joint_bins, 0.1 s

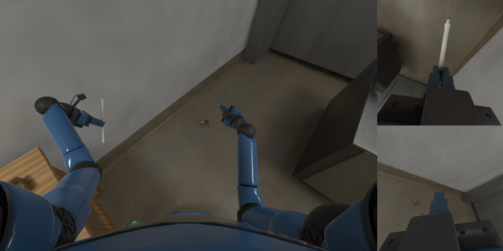R joints 5 4 105 29 -43 -85, 654 -188 1098, 91 26 -33, 42 -46 78, 0. L joints 38 34 80 32 -113 121, 561 453 1081, 26 -42 -87, 58 79 -21, 9. Torso joints 801. Base. Head 0 55. Camera 103 0 1716, 57 0 -82, 0 -100 0

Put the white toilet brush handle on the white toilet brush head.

128 128 128 128 128 128 0 128 128 128 128 128 128 0 128 141 122 131 128 128
